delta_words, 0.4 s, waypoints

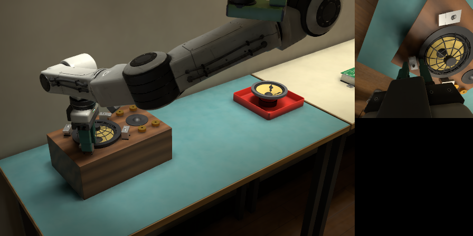R -246 698 1028, 0 100 0, 11 0 99, 29. Base. Camera 1650, 0 51 86, 100 0 0

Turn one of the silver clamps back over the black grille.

R down 1 tipaway 0 close 20 B500500500
